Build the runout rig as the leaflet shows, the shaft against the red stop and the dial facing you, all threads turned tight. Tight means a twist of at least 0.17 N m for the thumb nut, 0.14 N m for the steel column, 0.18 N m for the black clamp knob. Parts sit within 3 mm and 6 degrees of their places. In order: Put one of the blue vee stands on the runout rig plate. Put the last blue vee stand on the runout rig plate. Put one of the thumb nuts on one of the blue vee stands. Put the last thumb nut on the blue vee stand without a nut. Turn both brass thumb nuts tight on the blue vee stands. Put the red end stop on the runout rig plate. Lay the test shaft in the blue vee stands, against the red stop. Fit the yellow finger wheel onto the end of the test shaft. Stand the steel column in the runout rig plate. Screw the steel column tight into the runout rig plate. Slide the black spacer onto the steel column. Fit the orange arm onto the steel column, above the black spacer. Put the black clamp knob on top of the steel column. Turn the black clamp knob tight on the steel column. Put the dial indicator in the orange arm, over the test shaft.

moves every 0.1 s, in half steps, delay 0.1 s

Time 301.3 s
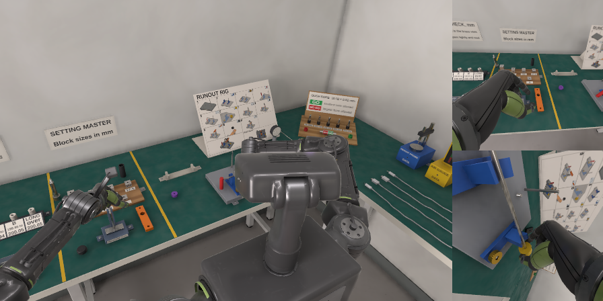C535 R550702521570568522453521586015t515526624i516566625m506546563r490542556l478542551e593641457 L428669427546577545569501428011t515471624i515435625m507456574r490460566l479461560e408636313

hold
R498498497
R494498494
R493498493
R494498494
R497498495
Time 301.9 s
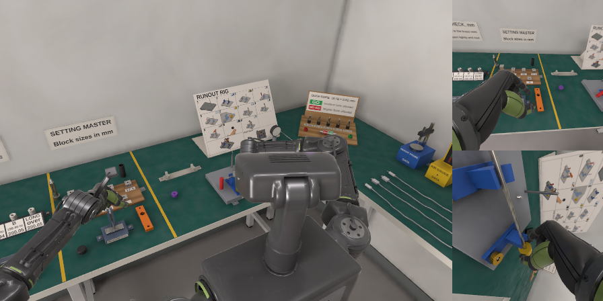C535 R549702521570568522453521586015t515526624i516566625m506546563r490542556l478542551e592642457 L428669427546577545569501428011t515471624i515435625m507456574r490460566l479461560e408636313

R497498495
R497498495
R498498497
hold
hold
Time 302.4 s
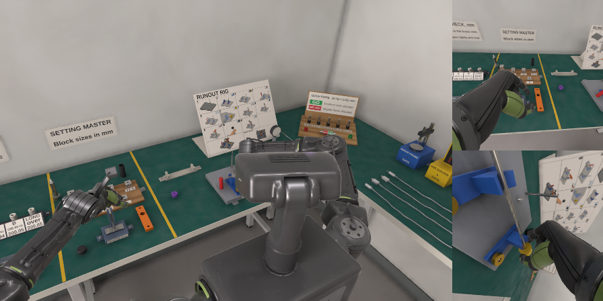C535 R548702520570568522453521586015t515526624i516566625m506546563r490542556l478542551e592642457 L428669427546577545569501428011t515471624i515435625m507456574r490460566l479461560e408636313

hold
R502498499t504521494r500501500
hold
R502496499
hold
R502498499
hold
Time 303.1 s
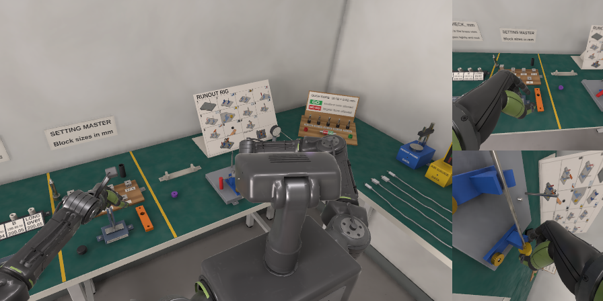C535 R548702520570568522453521586015t516526624i516566625m506546563r490543556l478542550e592642457 L428669427546577545569501428011t515471624i515435625m507456574r490460566l479461560e408636313

hold
hold
hold
R501498497
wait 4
R502498499
hold
hold
hold
Rt500511497i501489497
Rt499500500i500499500
Rt500498500i500502500
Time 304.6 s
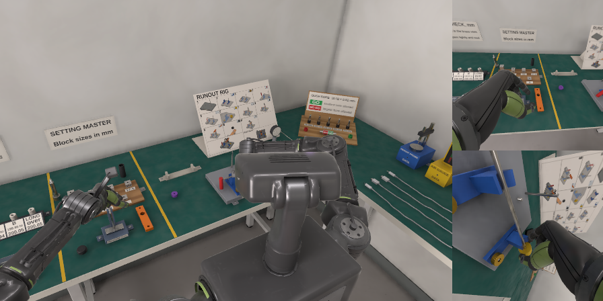C535 R548702520570568522453521586015t516526624i515566625m506546563r490543556l478542550e592642457 L428669427546577545569501428011t515471624i515435625m507456574r490460566l479461560e408636313

Rt500496500i500504500
Rt500490500i500511500m500499503r500499502l500499501
Rt500489500i500513500m500498507r500500504l501498505
Rt500493500i500509500m500498507r500499504l500498504
Ri500503500m500499507r500498506l501498506
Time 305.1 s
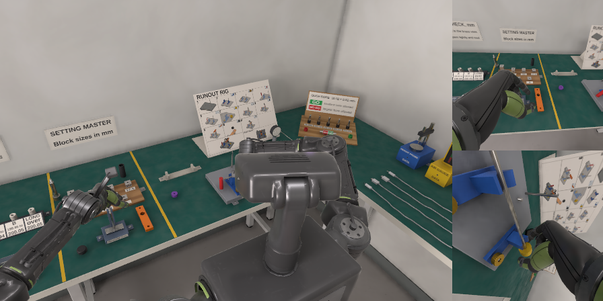C535 R548702520570568522453521586029t516517624i515576626m506544565r490542558l478541552e592642457 L428669427546577545569501428011t515471624i515435625m507456574r490460566l479461560e408636313

Rm500500505r500498505
Rm500500504r500500503l501499504
Rt499500500r500500502
Rr500500502
hold
Rr500499501
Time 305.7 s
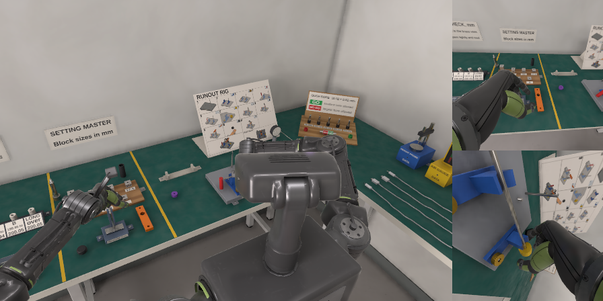C535 R548702520570568522453521586033t515514624i515580626m506543574r490541565l479539559e592642457 L428669427546577545569501428011t515471624i515435625m507456574r490460566l479461560e408636313

R502488499
R502472499
R502454496499500503500
R499442491502500506500e514474493
R495442482506502520500e525472491
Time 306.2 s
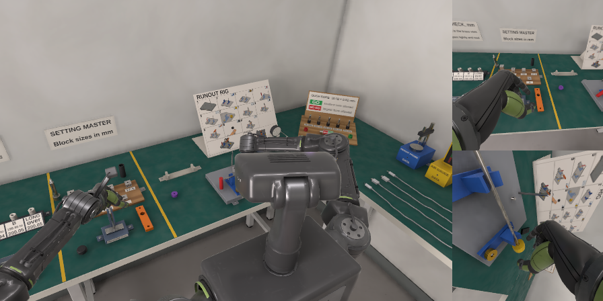C535 R548695520569569522452520586033t515514624i515580626m506543574r490540566l479539559e593640457 L428669427546577545569501428011t515471624i515435625m507456574r490460566l479461560e408636313

R489454469510502537500
R488466460509504547500
R487470458505506552500
R487470458501504552500
R487472458498504552500
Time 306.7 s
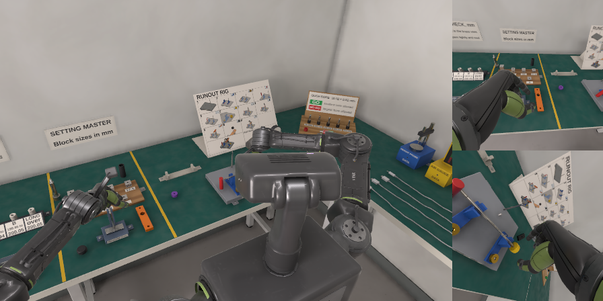C535 R543685511539589526452495588033t515514624i515580626m506543574r490540566l479539559e607637453 L428669427546577545569501428011t515471624i515435625m507456574r490460566l479461560e408636313

R487474458497504553500
R486474457497504553500
R487474458492506549500e548512475
R486474461483506547500e538506477
R485474462476504547500
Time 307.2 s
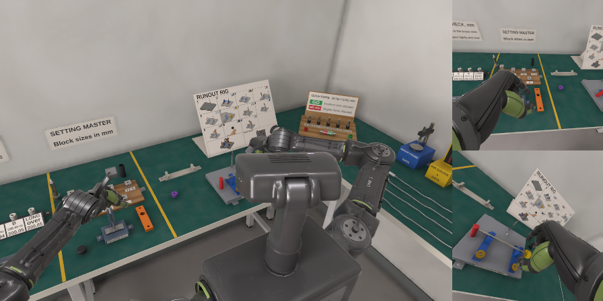C535 R537679499493598521463478590033t515514624i515580626m506543574r490540566l479539559e622641446 L428669427546577545569501428011t515471624i515435625m507456574r490460566l479461560e408636313

R485476462475504545500
R486476461475504545500
R485476459475504545500
R486478464473504539500
R487482470472502530500
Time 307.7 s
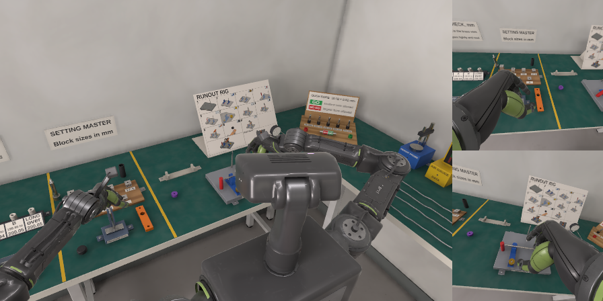C535 R531672488452588500475486596033t515514624i515580626m506543574r490540566l479539559e631645440 L428669427546577545569501428011t515471624i515435625m507456574r490460566l479461560e408636313

R489484476477502523500
R493490483482502517500
R497494488489500512500
R500496493
R499496496498500501500
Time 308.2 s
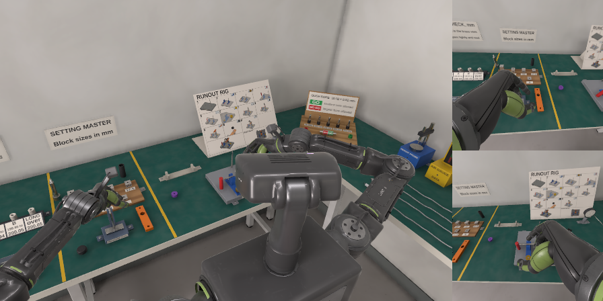C535 R528669483437577487478499597033t515514624i515580626m506543574r490540566l479539559e634646438 L428669427546577545569501428011t515471624i515435625m507456574r490460566l479461560e408636313

hold
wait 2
Lt500501501i500498501m499500501
Lt500510502i500488502m499499510
Lt500524502i502475502m498489533
Lt500534499i505467499m499459547
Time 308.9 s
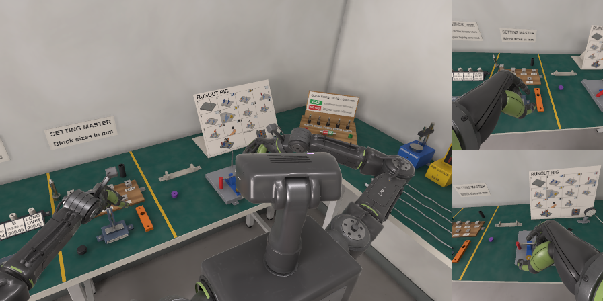C535 R528669483437577486478499598033t515514624i515580626m506543574r490540566l479539559e634646438 L428669427546577545569501428015t515474625i515432626m506456576r490460566l479461560e408636313

Lt501531497i507472497m500446540
Li506483496m502451519
Li504492498m502471503
Lt500503499i502497499m501487499
hold
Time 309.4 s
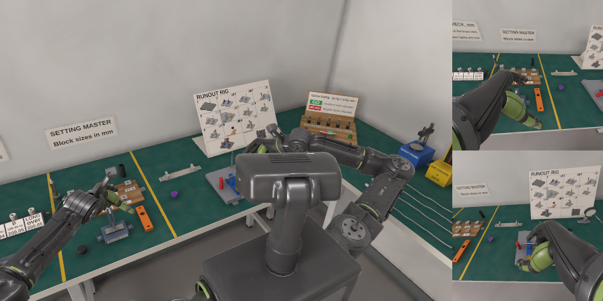C535 R528669483437577486478499598033t515514624i515580626m506543574r490540566l479539559e634646438 L428669427546577545569501428096t515511623i523395624m506399626r490460566l479461560e408636313

hold
hold
hold
B501500500
B507498500
B517495501
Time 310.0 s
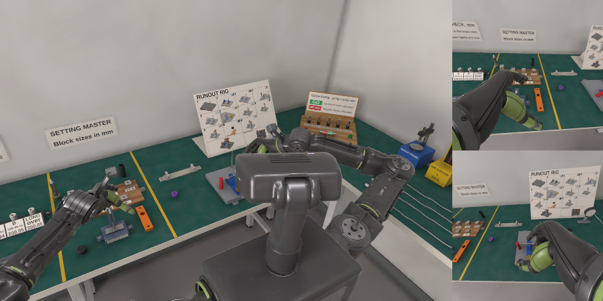C535 R528669483437577486478499598033t515514624i515580626m506543574r490540566l479539559e634646438 L428669427546577545569501428096t515512623i524394624m506394625r490460566l479461560e408636313

R501502504 B528491501
B537488501
B545485501
B552484502
B556483502
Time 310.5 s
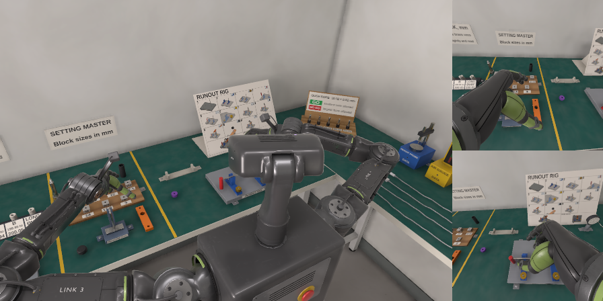C535 R523669503437577486477499597033t515514624i515580626m506543574r490540566l479539559e630646455 L424669447545577545570501428096t515512623i524394624m506394625r490460566l479461560e405636330

B557482502
B555483501
B552484501
B547485501
B540487502
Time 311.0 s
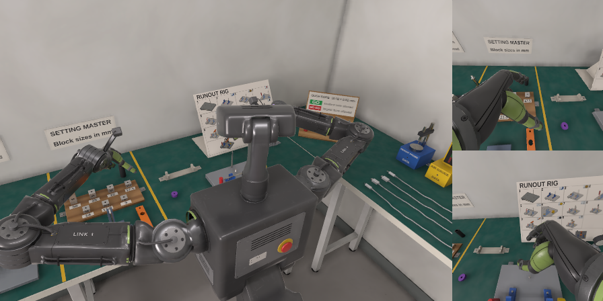C535 R516670534437577486477499597033t515514624i515580626m506543574r490540566l479539559e623646487 L417669478545577545570501428096t515512623i524394624m506394625r490460566l479461560e398636360

B531490501
B521494501
B510497500
hold
hold
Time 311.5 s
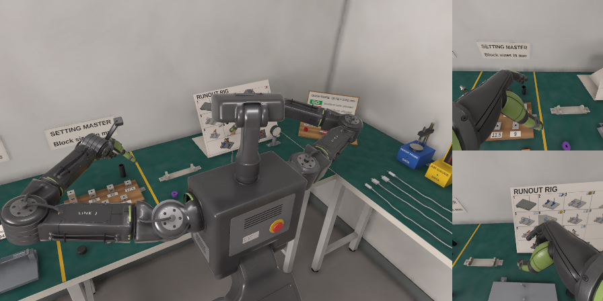C535 R513669547437577485476499597033t515514624i515580626m506543574r490540566l479539559e620646503 L414669490545577545570501429096t515512623i524394624m506394625r490460566l479461560e395636374

hold
hold
hold
hold
hold
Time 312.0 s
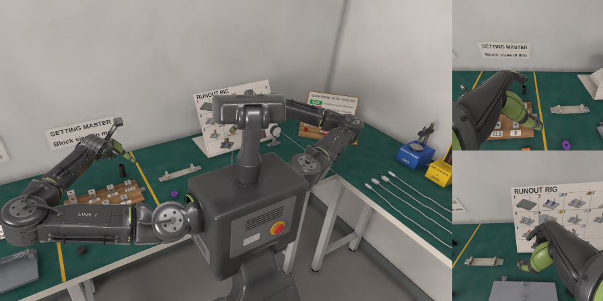C535 R513669547437577486477499597033t515514624i515580626m506543574r490540566l479539559e620646503 L414669490545577545570501429096t515512623i524394624m506394625r490460566l479461560e395636375

hold
hold
hold
hold
hold
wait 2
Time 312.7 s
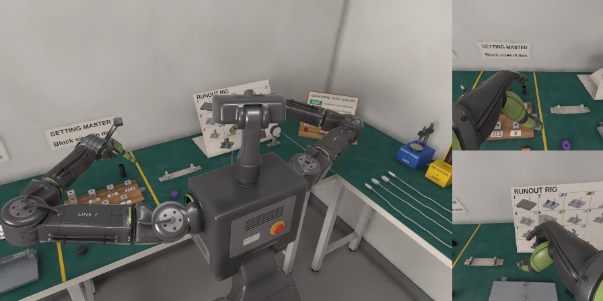C535 R513669546437577486477499597033t515514624i515580626m506543574r490540566l479539559e620646503 L414669490545577545570501429096t515512623i524394624m506394625r490460566l479461560e395636375

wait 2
L478502493497504507500t500494501i500505501m500504500
L451506487494510513500t500483501i500516501m500512500
L426510482491514518500t500483501m500512500
L411514478488518522500t500486500i500513500m500512500
L405514477489518524500t500486500i500512500m500512500
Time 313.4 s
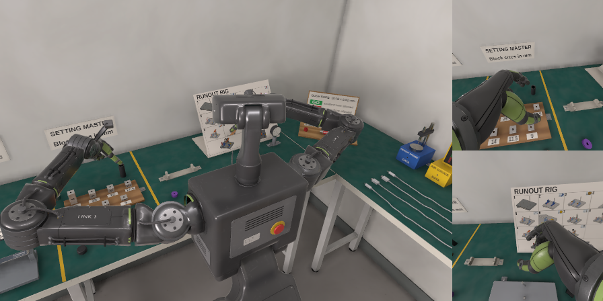C535 R513669546437577486477499597033t515514624i515580626m506543574r490540566l479539559e620646503 L401671487540584537564504423074t516496624i524409625m506405625r490460566l479461560e395638374

L404514475488518525500t499485500i500513500m500512500
L404514475486520526500t500491500i500512500m500512500e498498511
L405514477488520525500t500495500i500505500m500512500e498492516
L405516477488520525500t500498500i500505500m500510500
L405516477486520526500i500504500m500505500
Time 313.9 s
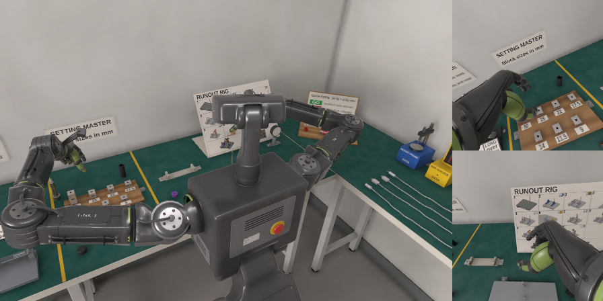C535 R513669546437577486477499597033t515514624i515580626m506543574r490540566l479539559e620646503 L374677480525595521548507412044t515482624i524424625m506423625r490460566l479461560e395638375

L406514478486518526500t500497500m500503500
L408514477485518524500t500497500m500502500
L418514478486516522500t501488498i500505499m500507498r500500498l500499498
L433512482491514518500t500497500i500502500m500502500r500501500l501500500e497494538
L451506487493510514500t500501500i500499500m500499500r500500501
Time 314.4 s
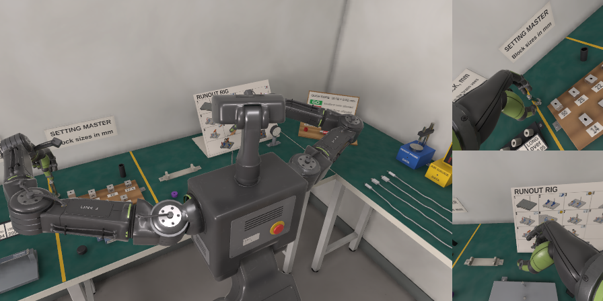C535 R513669546437577486477499597033t515514624i515580626m506543574r490540566l479539559e620646503 L350681474508599506532503405034t515477624i524429625m506429625r490460565l478461559e393638385

L467502491495506511500m500496501l500500501
L484502494496504505500
L493498497498502504500
hold
hold
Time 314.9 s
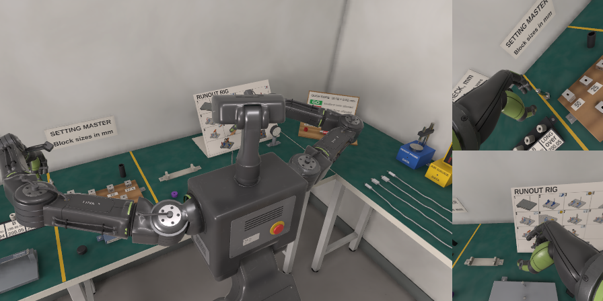C535 R513669546437577486477499597033t515514624i515580626m506543574r490540566l479539559e620646503 L341683471500600501526501403035t515478624i524428625m506428625r490460566l478461559e393638390

L502498499
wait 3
Re500490500 L503508512e497496514
L503522527e498502526
L503536537e498508537
L504546536e500514536
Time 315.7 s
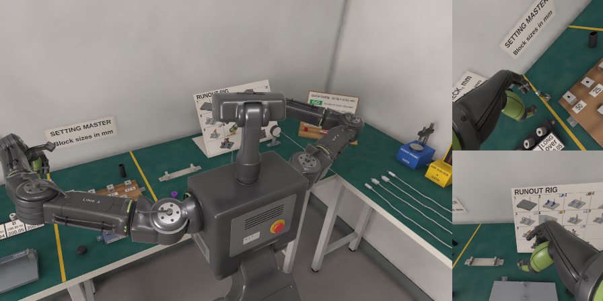C535 R513669546437577486477499597033t515514624i515580626m506543574r490540566l479539559e620645503 L341685474500600501526501404036t515478624i524428625m506428625r490460566l478461559e393638393

L504540524
L503536508
L503528501
L503520498
L502512499
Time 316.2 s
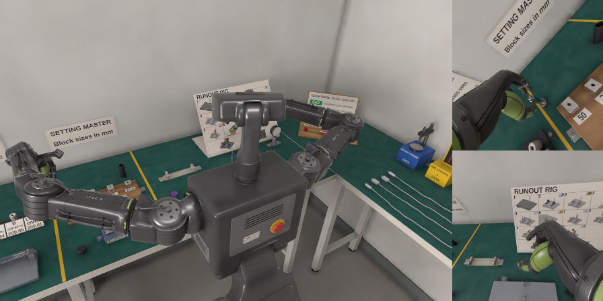C535 R513669546437577486477499597033t515514624i515580626m506543574r490540566l479539559e620645503 L342696480500600501526501404036t515478624i524428625m506428625r490460566l478461559e393642398

L502506499
hold
hold
hold
L503498498t500496500i500504500m500505500
L506498498
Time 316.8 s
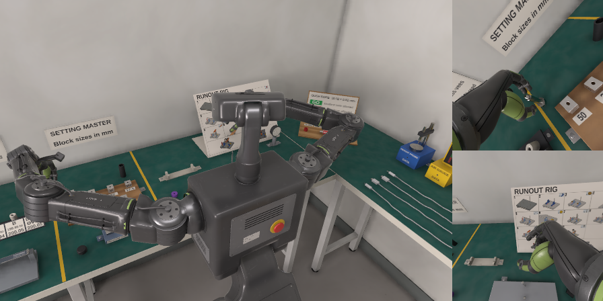C535 R513669546437577486477499597033t515514624i515580626m506543574r490540566l479539559e620645503 L342698480500600501526501404036t515478624i524428625m506428625r490460566l478461559e393643398

Lt500496500i500504500
Lt500496500i500504500m500505500
Li500504500m500505500
Lt500497500i500504500
Lt500497500i500504500m500505500
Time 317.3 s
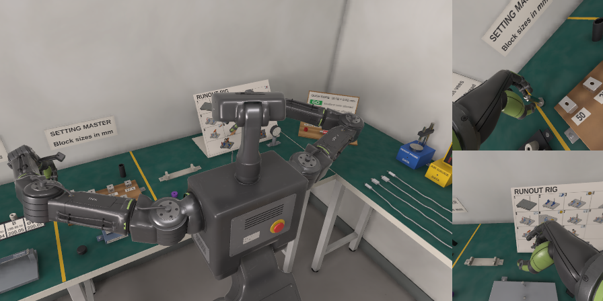C535 R513669546437577486477499597033t515514624i515580626m506543574r490540566l479539559e620645503 L342699480500600501526501404022t515472624i524435625m506436625r490460566l478461559e393643398

Lt500497500i500504500m500505500
Lt500497500i500504500m500505500
Lt500497500i500504500m500505500
Lt500496500i500504500m500505500
Lt500499500i500505500m500500499
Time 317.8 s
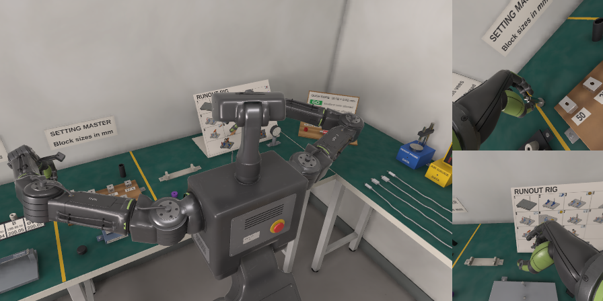C535 R513669546437577486477499597033t515514624i515580626m506543574r490540566l479539559e620645503 L342699480500600501526501404013t515469624i524440625m506442626r490460566l478461559e393643398

Lt500501500i500505500m500499499
Li500505500
Li500505500
L502496499t500497500i500501500m500501500
L501486497t500492498i499502498m500503499r500500498l501500499
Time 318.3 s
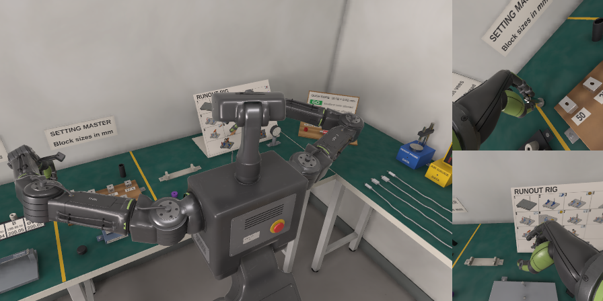C535 R513669546437577486477499597033t515514624i515580626m506543574r490540566l479539559e620645503 L342699480500600501526501404011t515470624i524447626m506441625r490460566l478461559e393643398

L501472497t500491498i499502498r500500497l501500497
L502448499t500491497i499503498m500505498
L502432499t500490497i499503499m499506497r500500497
L503450501t501489497i499504499m499507497r500500497l500500498
L504480499t501488496i499505498m499508496l500500498
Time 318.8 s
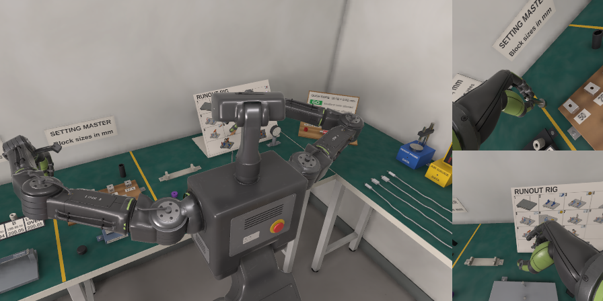C535 R513669546437577486477499597033t515514624i515580626m506543574r490540566l479539559e620645503 L342688480500600501526501404007t515466624i523447625m506441625r490460563l479461557e393639397

L502494499t501487496m500509496r500500497l501499498
Lt501486496i499505498r500500497l501499498
Lt500486495m500510495l500499498 B500499500
Lr500499497l500500498 B500493500
B500481500
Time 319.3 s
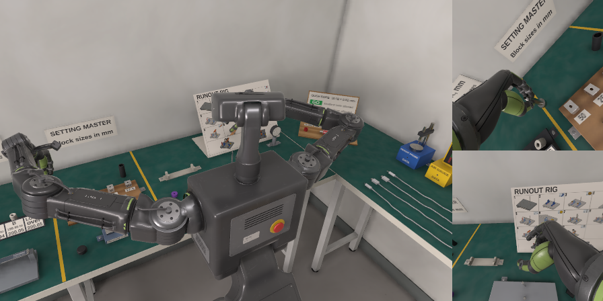C535 R513669546438577486477499597033t515514624i515580626m506543574r490540566l479539559e620645503 L342687480500600501526501404006t516465624i523448624m506441625r490460559l479460553e393639398

Lt500486495i499505498m499511495l500499498 B500468500
B500457500
Lr499499499 B501449500
B501443500
B500442500
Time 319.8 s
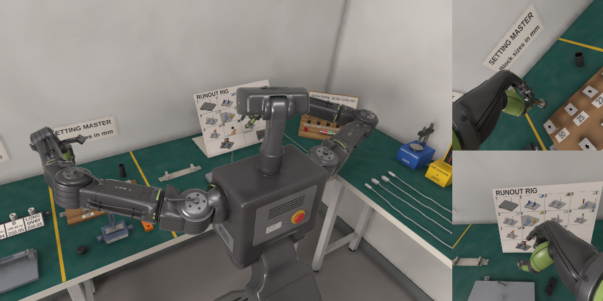C535 R532669558437577486477499597033t515514624i515580626m506543574r490540566l479539559e637645511 L361687491500600501526501404005t516465624i523449624m506441625r490458557l478459551e410638407

Li499503499r500499499 B500445500
B500450500
B500458500
B500469500
B501482500
